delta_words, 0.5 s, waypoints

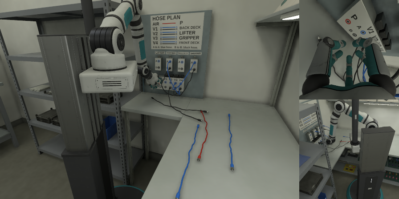R 59 386 1304, 46 61 64, 83 -3 -56, 38, tips 0 -27 147, 26 -8 146, 16 22 147, -16 22 146, -26 -8 147. Base. Camera 530, -1 37 93, 100 2 0

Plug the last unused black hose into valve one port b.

R left 14 down 1 near 6 tipnear 6 cw 15 tipleft 28 close 1t500500500i500500500m500500500r500500500l500500500
